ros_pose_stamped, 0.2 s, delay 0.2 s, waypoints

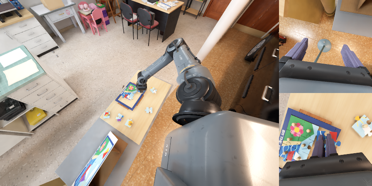R 306 -539 85, 13 -40 -90, -95 -31 0, 10. L 244 422 212, 23 12 -96, -25 -95 -18, 94. Base. Head -73 61. Camera 179 -62 902, 14 -46 -88, -96 -29 0
right_pose: {position: {x: 0.3061, y: -0.5392, z: 0.0854}, orientation: {x: 0.789, y: -0.575, z: 0.178, w: 0.127}}
right_gripper: {position: 0.0102}
left_pose: {position: {x: 0.2444, y: 0.4224, z: 0.2121}, orientation: {x: -0.982, y: 0.136, z: -0.108, w: 0.079}}
left_gripper: {position: 0.0940}
base: {forward: 0.0000, left: 0.0000, turn_left: 0.000}
head: {pan: -1.275, tilt: 1.072}

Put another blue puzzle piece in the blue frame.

right_pose: {position: {x: 0.3492, y: -0.5049, z: 0.0846}, orientation: {x: 0.766, y: -0.605, z: 0.171, w: 0.135}}
right_gripper: {position: 0.0004}
left_pose: {position: {x: 0.2448, y: 0.4224, z: 0.2129}, orientation: {x: -0.982, y: 0.136, z: -0.110, w: 0.074}}
